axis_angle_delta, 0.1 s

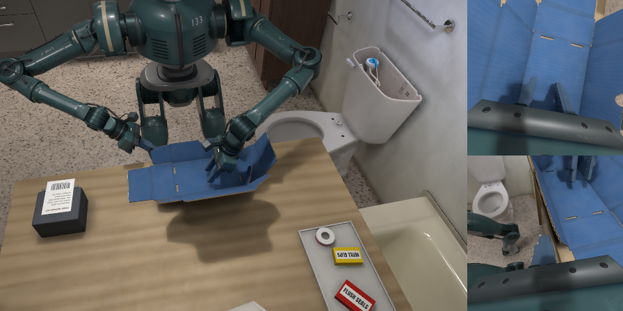R 340 -134 26, 19 74 -65, 98 -10 18, 0. L 483 28 33, -1 -46 -89, -100 2 0, 36. Base. Camera 1167 -98 924, -63 19 -75, 24 97 4

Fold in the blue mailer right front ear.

right position: 0.2 0.0 -0.2
left position: 0.0 0.1 0.0; rotation: 0.05 0.17 0.98 0.2
base: 0.0 0.0 0.0
